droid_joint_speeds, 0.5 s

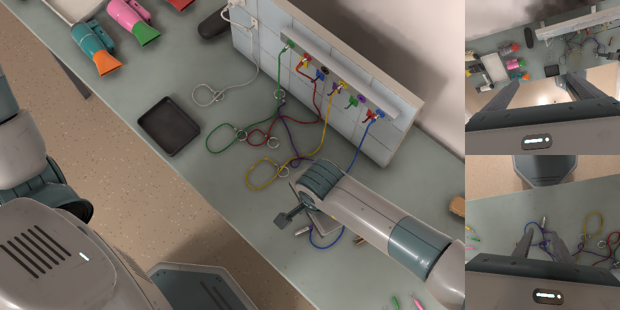R joints 93 22 -108 120 -96 74 110, 467 -46 78, 0 0 -100, 20 98 0, 47. L joints -18 136 33 81 133 -102 17, 517 453 555, 0 0 -100, 0 -100 0, 128. Torso joints 707. Base. Camera 220 -206 1185, 18 33 -93, 77 -63 -7

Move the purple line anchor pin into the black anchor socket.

[-0.17, -0.05, -0.08, 0.01, -0.22, -0.04, 0.28, 0.88, 0.00, 0.00, 0.00, 0.00, 0.00, 0.00, 0.00, 0.00, 0.000, 0.000, 0.000, 0.000]
